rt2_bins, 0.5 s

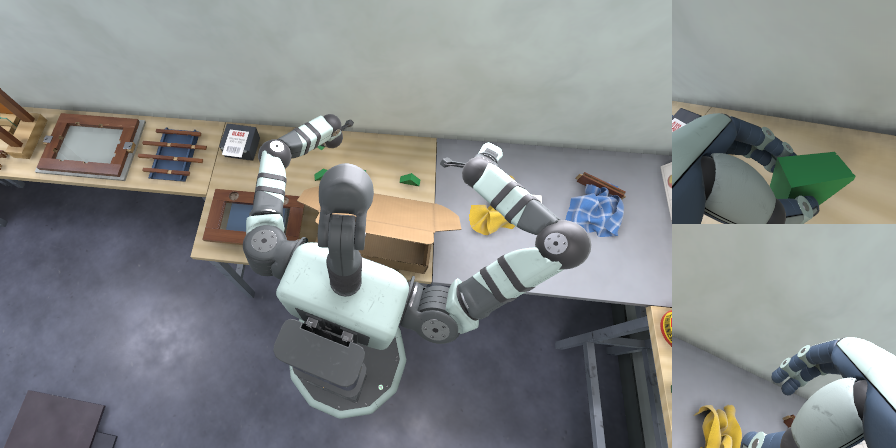R 530 -212 384, 18 -3 -98, 96 -22 18, 44, tips 13 11 104, 20 68 105, 5 67 105, -9 34 56. L 631 317 97, 26 -8 -96, -30 -95 0, 22, tips 12 -21 104, 20 -55 105, 5 -56 105, -8 -36 47. Base. Camera -155 -100 1397, 34 18 -92, 37 -93 -4

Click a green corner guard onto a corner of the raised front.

0 128 128 128 128 128 128 154 128 133 128 128 122 128 128 123 129 128 128 128 87 143 158 98 178 118 231 128 128 128 128 128 128 128 128 128 128 128 128 128 128 128
